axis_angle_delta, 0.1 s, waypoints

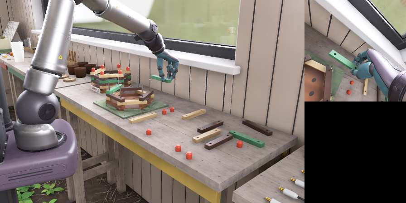R 571 263 128, -2 1 -100, 96 29 -2, 15, tips 15 36 125, 22 67 126, 3 66 125, -10 40 66, -22 39 60. Base. Camera 91 -819 422, 34 88 -32, 93 -36 -1

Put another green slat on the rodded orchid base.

position: -3.4 3.9 2.1; rotation: 0.07 0.31 0.95 1.6; gripper: 0.0; thumb: 0.0 1.3 -0.4; index: 0.0 -0.5 -0.2; middle: 0.1 -0.7 -0.3; ring: 0.0 0.1 0.0; little: 0.0 0.0 0.0
base: -0.1 0.0 0.0
